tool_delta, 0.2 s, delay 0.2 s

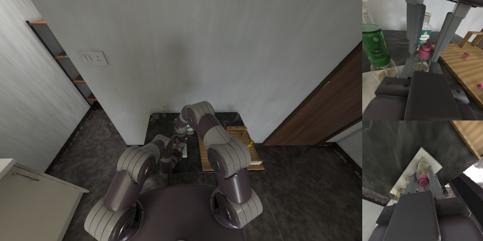R -4 757 449, -1 100 1, 77 1 -63, 35. L -1 795 451, 41 18 89, 91 0 -42, 39. Base. Head -6 49. Camera 888, 0 75 66, 100 0 0

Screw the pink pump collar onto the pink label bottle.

R500500500499500399500 L500500500500500500490 B500500500
